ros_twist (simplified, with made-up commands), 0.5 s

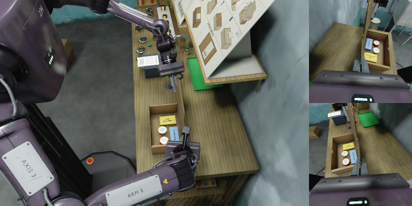R 503 -119 135, 16 76 -63, 98 -20 0, 2. L 509 139 134, 12 -77 -63, -99 -15 0, 2. Base. Camera 416 -567 916, -1 64 -77, 99 -8 -8

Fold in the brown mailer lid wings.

right_twist: {linear: {x: -0.022, y: 0.007, z: 0.001}, angular: {x: 0.00, y: -0.01, z: -0.69}}
right_gripper: {position: 0.000}
left_twist: {linear: {x: -0.024, y: -0.008, z: 0.001}, angular: {x: 0.00, y: 0.00, z: 0.70}}
left_gripper: {position: 0.000}
cmd_vel: {linear: {x: 0.000, y: 0.000}, angular: {z: 0.000}}
